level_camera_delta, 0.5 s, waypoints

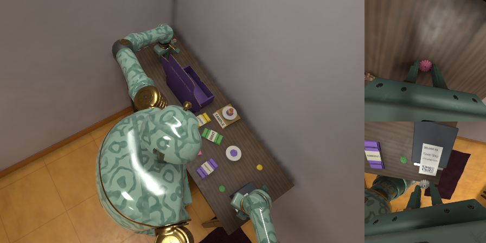R 313 1039 81, 0 100 0, 83 0 -55, 23. L -13 1187 923, -1 100 0, -75 -1 -66, 31. Base. Camera 1200, 7 91 40, 100 -8 0

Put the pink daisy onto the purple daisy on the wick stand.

R500500500500500500494 L603407469500490500497 B500500500
